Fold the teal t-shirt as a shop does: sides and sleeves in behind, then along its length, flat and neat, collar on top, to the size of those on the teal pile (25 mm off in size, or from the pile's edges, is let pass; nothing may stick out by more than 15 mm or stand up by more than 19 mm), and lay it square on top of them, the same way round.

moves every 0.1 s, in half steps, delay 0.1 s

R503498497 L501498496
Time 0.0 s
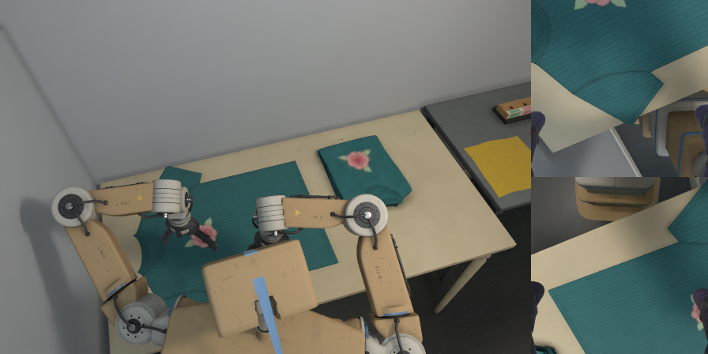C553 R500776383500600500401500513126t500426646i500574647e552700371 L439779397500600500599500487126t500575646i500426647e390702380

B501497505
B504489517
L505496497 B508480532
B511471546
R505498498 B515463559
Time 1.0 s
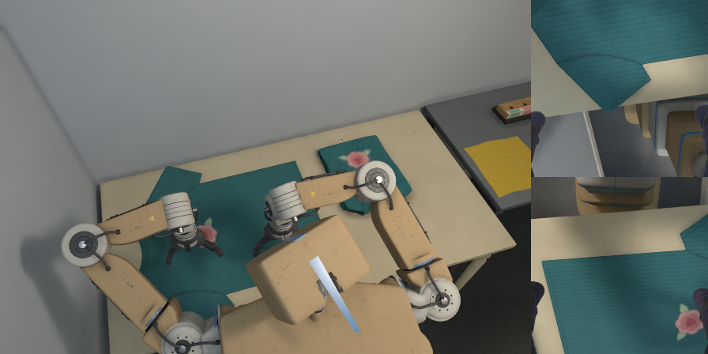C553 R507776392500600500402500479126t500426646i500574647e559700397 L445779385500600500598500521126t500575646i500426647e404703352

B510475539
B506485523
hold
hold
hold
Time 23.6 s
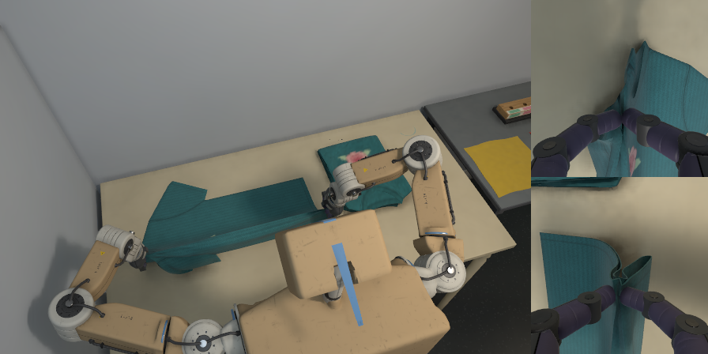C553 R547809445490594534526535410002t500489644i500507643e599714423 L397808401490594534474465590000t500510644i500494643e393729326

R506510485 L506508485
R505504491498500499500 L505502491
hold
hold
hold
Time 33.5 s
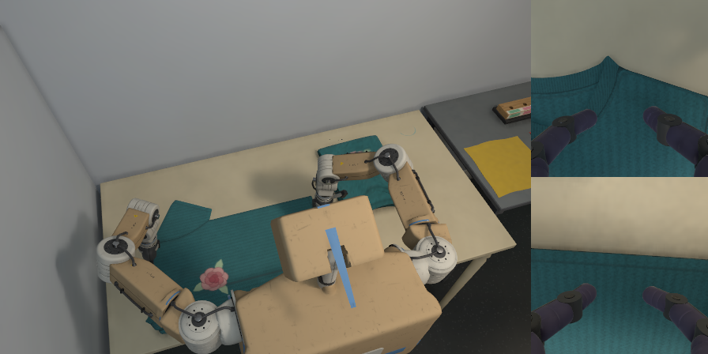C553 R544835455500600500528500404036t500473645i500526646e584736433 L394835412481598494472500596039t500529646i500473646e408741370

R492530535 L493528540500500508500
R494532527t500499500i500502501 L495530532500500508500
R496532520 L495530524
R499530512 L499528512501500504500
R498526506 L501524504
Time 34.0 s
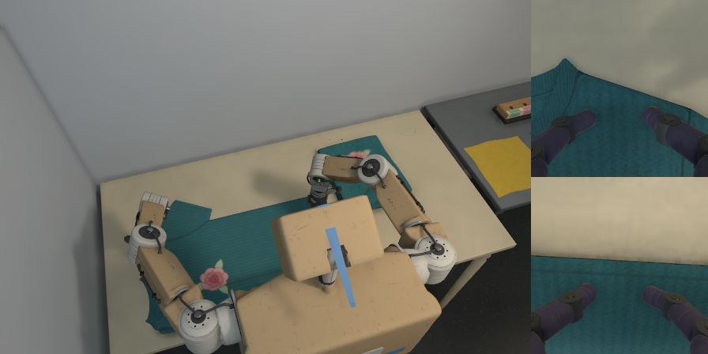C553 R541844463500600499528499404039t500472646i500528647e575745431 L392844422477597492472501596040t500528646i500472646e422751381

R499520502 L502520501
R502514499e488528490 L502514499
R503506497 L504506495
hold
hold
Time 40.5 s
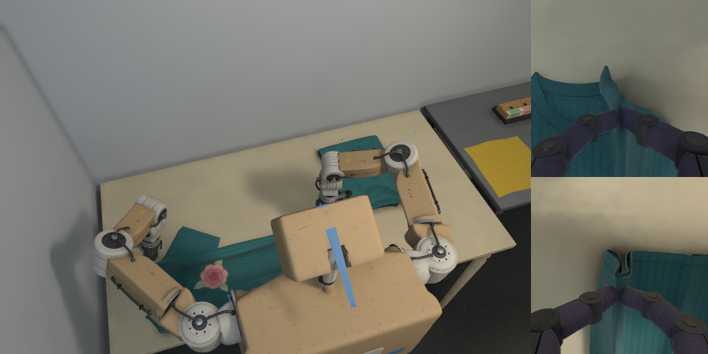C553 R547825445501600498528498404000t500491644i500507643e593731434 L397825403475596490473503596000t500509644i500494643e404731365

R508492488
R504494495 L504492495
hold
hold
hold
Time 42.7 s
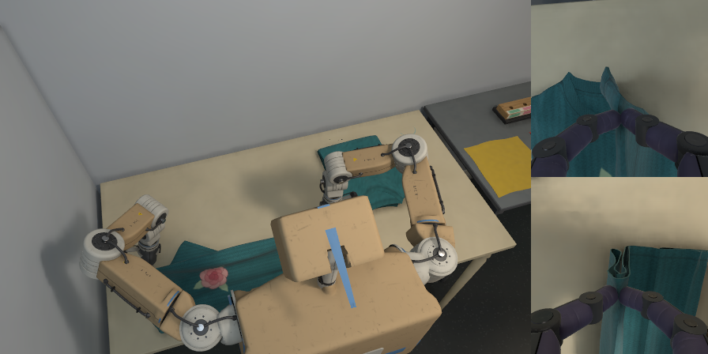C553 R550816436502600495528494404000t500491644i500507643e597722433 L400816394476596487473506596000t500509644i500494643e402720359

R513460460496500499500e510468493 L513460462496498499500e497468480
R514460458496500499500e507460490 L514458458494500498500e498470479
R515462456494500498500e509466490 L515458456e502466480
R515460456494500498500e511472491 L515460456494500498500e500466477
R515460456494500498500 L515460456492500498500e502470480
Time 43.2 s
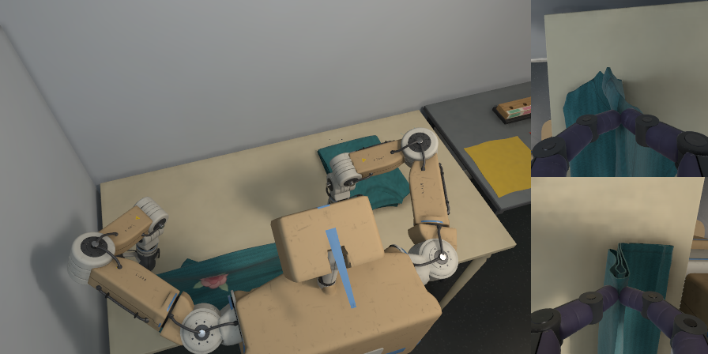C553 R553806425503600492528491404000t500491644i500507643e601713431 L403806383477596485473509596000t500509644i500494643e400711351

R515462456492500498500 L515460456492500498500e507466481
R515460454490500497500 L515458454492498498500e508466479
R515462454490500497500 L515460454490498497500e507468481
R515468456490500497500 L515468456490500497500e509470484
R514476458490500497500 L514474458490500497500e506478485
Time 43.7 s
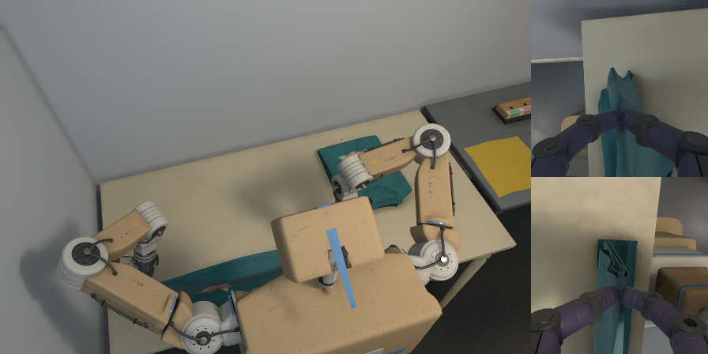C553 R556796413505599485527485405000t500491644i500507643e604707428 L406796371479595478473516595000t500509644i500494643e401702344

R514484458490500497500 L513480460490500497500
R513486460490500497500 L513486460490500499500
R510490463492500498500 L511490462492500500500
R512492464492500498500 L512492466494500498500
R511496470494500498500 L511494470494500498500
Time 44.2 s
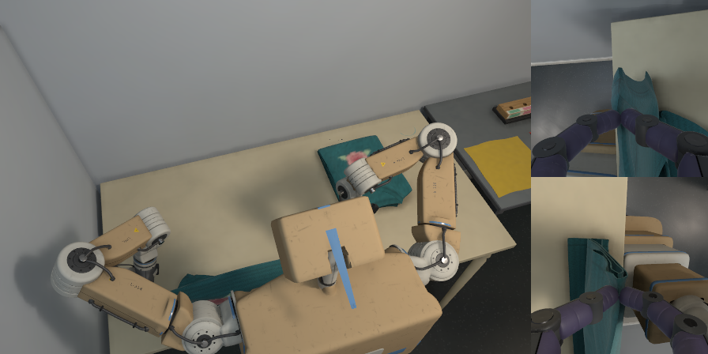C553 R559792402507597478527477406000t500491644i500507644e606706428 L409792361480594472473523594000t500509644i500494643e401701339

R509498476494500500500 L509496476494500498500
R506498485 L506496485
hold
hold
hold
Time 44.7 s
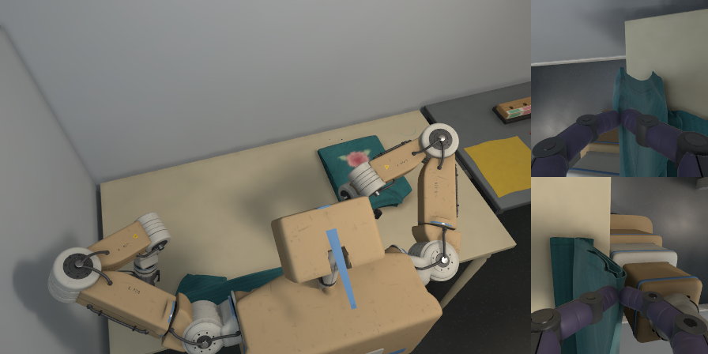C553 R561792398507597475527474407000t500491644i500507644e607707428 L410792357481593469473526593000t500509644i500494643e400701338

hold
hold
hold
hold
hold
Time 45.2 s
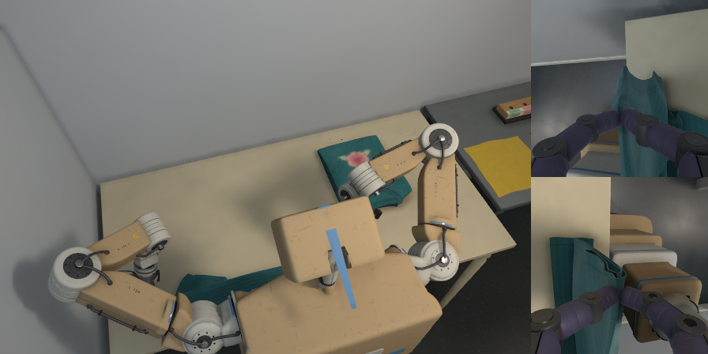C553 R561792398507597475527474407000t500491644i500507644e607707428 L410792357482593469473526593000t500509644i500494643e400701338

hold
hold
hold
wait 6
R500498506 L500498506
R498500516502500501500 L498500516
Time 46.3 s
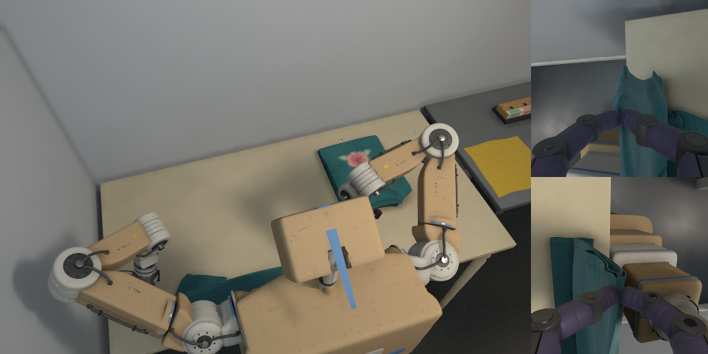C553 R561792399507597475527474407000t500491644i500507644e607707428 L410792357482593469473526593000t500509644i500494643e400701339

R496502522 L496502522502500501500
R495504524504498501500 L495504524504500501500
R495506526 L492506527504500501500e509496521
R494508529504500501500 L492506529504500501500
R493510531 L494508529504500501500
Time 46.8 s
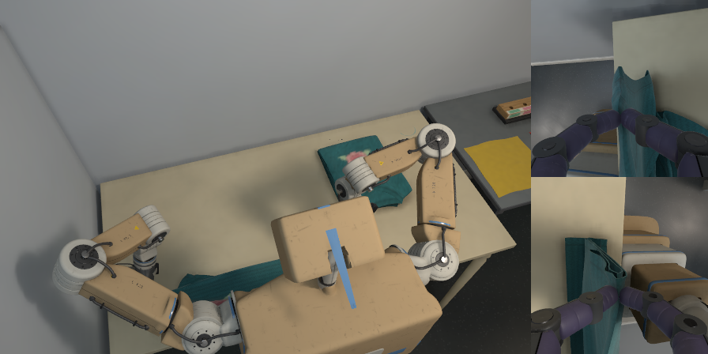C553 R558794406507597477527476407000t500491644i500507644e605708429 L408794365481594471473524593000t500509644i500494643e402701344

R493512531504500501500 L493510531506500502500
R493516533506500502500 L493516533
R493520533506500502500 L493520533506500502500
R492524535506500502500 L492524535
R492530535506500502500 L492528535506500502500
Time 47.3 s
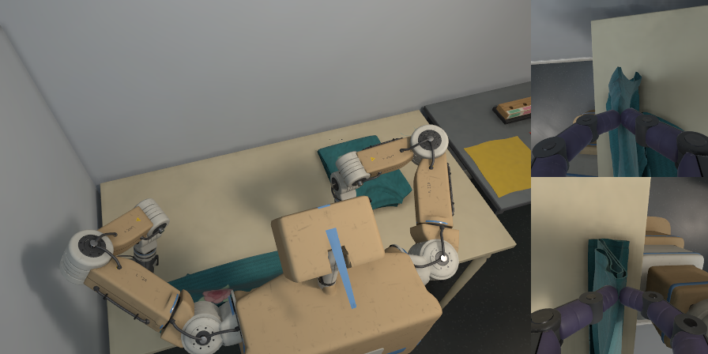C553 R555800416506598481528480406000t500491644i500507644e602712430 L405800374480595474473520594000t500509644i500494643e403704351

R492534535506500502500 L492532535505500504500
R491534537508500502500e484516506 L491534537508500502500
R491534537508500502500e482516505 L491534537508500502500
R490534537508500502500e486518506 L490534537508500502500
R491536539508500502500 L490534537508500502500e502538528
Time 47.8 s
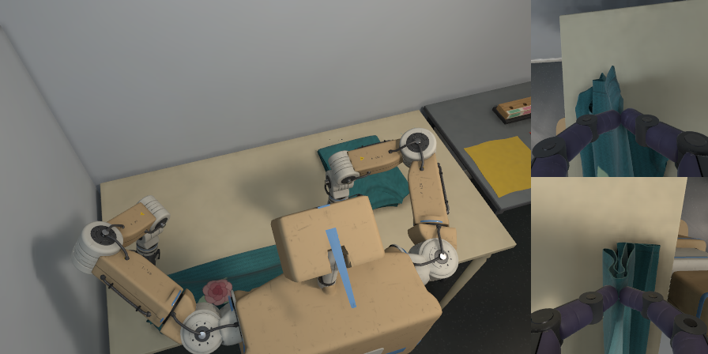C553 R552810427505599486528485405000t500491644i500507644e598717432 L402810385479595479472515595000t500509644i500494643e405710359

R491536539506500502500 L491534539508500502500e502540528
R491538537506500502500 L491536539508502502500e503542526
R491538539507500504500 L491536537e505544526
R491538537507500504500 L492538535506500502500e509540527
R492538535508500502500 L491536537508500502500e513538529
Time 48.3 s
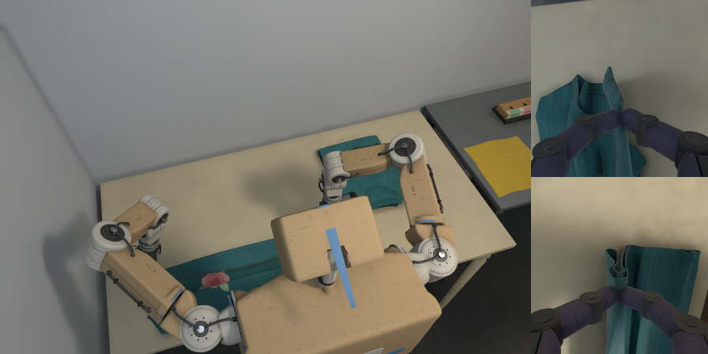C553 R549821438503599490528490405000t500491644i500507644e593724433 L399821396478596483472510596000t500509644i500494643e406721366

R493538533 L491536533e510542524
R493536533504500501500 L493536531506500502500
R493536533504500501500 L493536531
R494536529506500502500 L493534531504500501500e518542526
R494536527 L494532529504502501500e516544523
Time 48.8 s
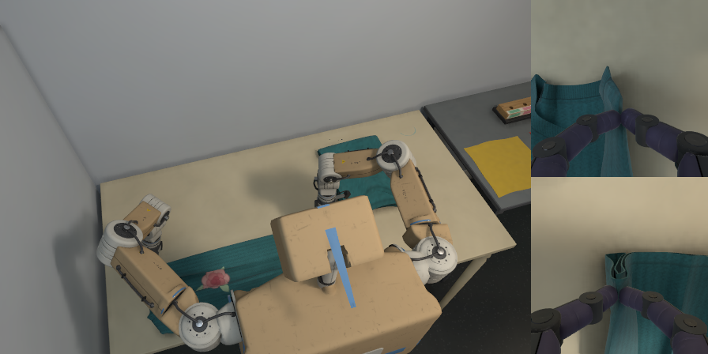C553 R546832448503600494528493404000t500491644i500507644e587731434 L396832406477596486472507596000t500509644i500494643e409732372

R494532527503500503500 L492532527e521544521
R495530526 L495530526504500501500e522540519
R495530524504502501500 L495528524e524540517
R493526523 L496524522503500503500e526534518
R496524522504500501500 L496522520e528532518
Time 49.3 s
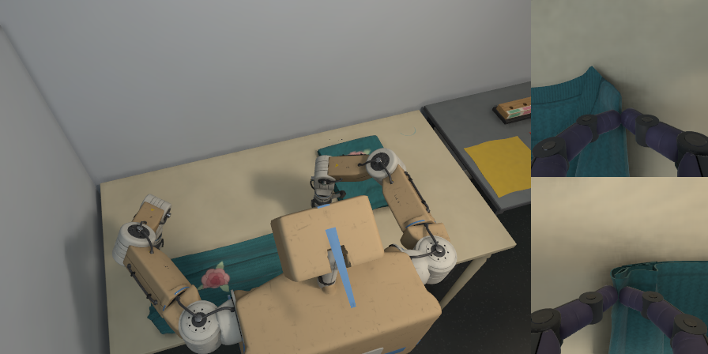C553 R544841455502600495527495404000t500491644i500507644e581739433 L394840413476596488472505596000t500509644i500494643e414742377

R497520518 L497520518504500501500e525532515
R498518516504500501500e483530493 L498518516504500501500e526530512
R498514514506500502500 L496514513
R500514508 L499512510503502503500
R501506504
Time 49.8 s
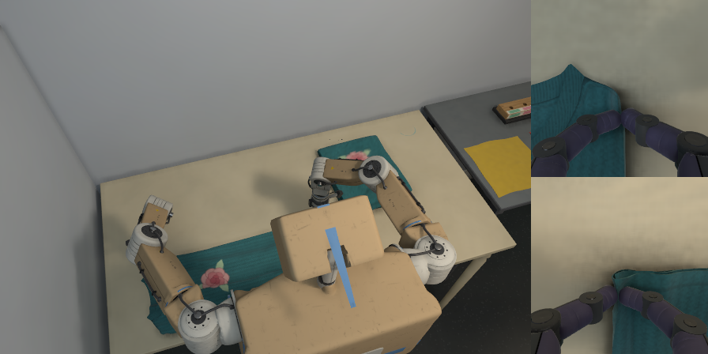C553 R543846460501600498528498404000t500491644i500507643e578745431 L392846418475596490473503596000t500509644i500494643e419748380

L502498499
hold
hold
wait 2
L502494494
hold
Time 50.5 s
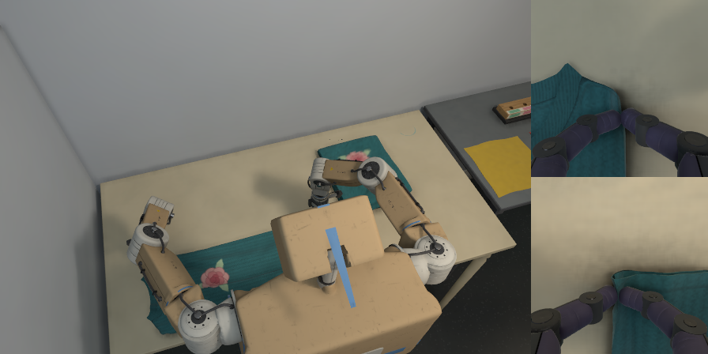C553 R543846460501600498528498404000t500491644i500507643e577745431 L392846418475596491473502596000t500509644i500494643e419748380

hold
hold
hold
R502500501 L502498499
R501500502502500501500 L501498502
R501502504 L498500508502498501500
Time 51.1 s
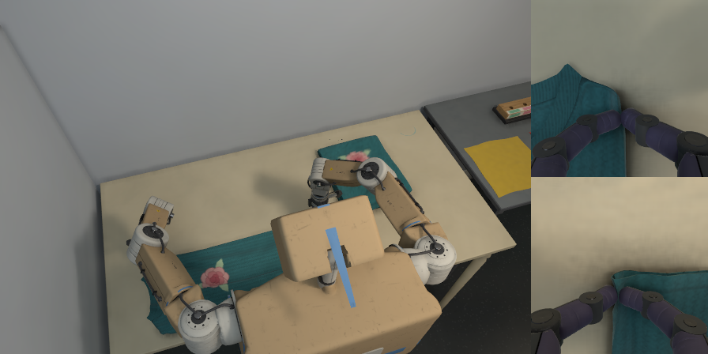C553 R543847461501600499528499404000t500491644i500507643e577745431 L392847419475596491473502596000t500509644i500494643e420749380

R500502506502500501500 L497500510
R500502506 L500500506502500501500
R501500504502500501500 L499498504
L500498500502500501500
hold
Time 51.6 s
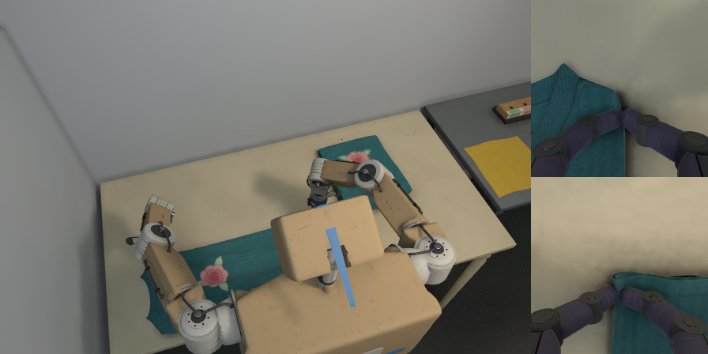C553 R542848463501600500528500404000t500491644i500507643e575747430 L391848421475596492472501596000t500509644i500494643e423751382

hold
L503494497
hold
Li500532479
R502496499t500519491i500474485 L503494497t500481490i500525485
R502494501502500501500t500504498i500493497 L502494499502500501500t500496498i500507497
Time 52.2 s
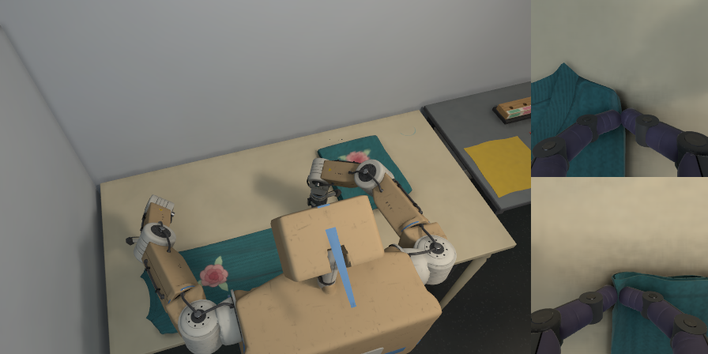C553 R542848463501600500528500404000t500491644i500507644e575747430 L391847422475596492472500596000t500509644i500494643e423751382

R502492501t500493502i500508503 L502492499t500507502i500491503
R502492501502500501500t500491502i500511503 L501490498502500501500t500509502i500488503
R502492501t500485502i500518503 L502490501t500516502i500481503
R502492501501500502500t500494501i500509501 L502490499502500501500t500506501i500491502
R502486501t500491500i500510500 L503484497t500509500i500490501
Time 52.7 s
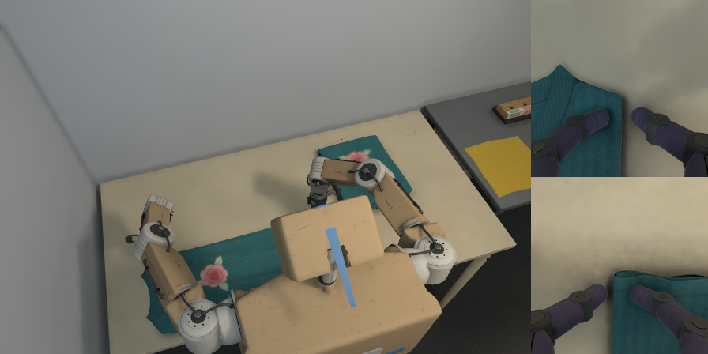C553 R542846464500600501528501404027t500478646i500521647e576745431 L391846423474597494472499596027t500522646i500479647e422750382

R502476499t500497500i500504500 L503474497t500504500i500496500
R502470499t500492500i500508500 L503470497t500508500i500492500
R503468497i500506500 L503468497
R503466490500502500500 L509464490499504498500
R501462484498506499500t500498500i500503500 L515458485499506498500t500502500i500497500
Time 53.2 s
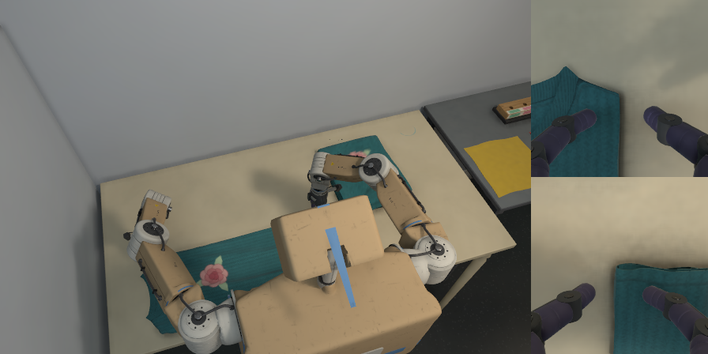C553 R541839464499600502527502404043t500470646i500529647e579740432 L391839423475597494473499596043t500530646i500471647e419744380

R498456479498508499500 L518454482497506495500
R498452477498508499500 L520452481498508493500
R500454477498508499500 L520452483497508495500
R500460479498508499500 L517458484497506495500
R501472488 L512472489497504495500
